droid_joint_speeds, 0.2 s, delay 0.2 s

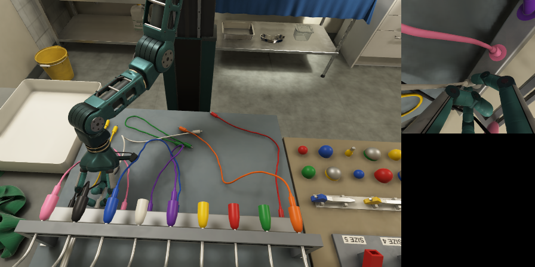R joints 30 19 71 4 -83 -30, 552 -205 904, 74 -1 -67, 67 0 74, 25, tips 0 30 106, 13 8 147, -15 9 148. Torso joints 824. Base. Camera 780 67 1526, -61 0 -79, -3 100 3

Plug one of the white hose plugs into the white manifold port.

[0.00, 0.01, -0.01, 0.00, 0.00, 0.00, 0.74, 0.000, 0.000, 0.000, -0.015, -0.004, 0.019, 0.010, -0.007, 0.016, 0.000, 0.000, 0.000, 0.00]
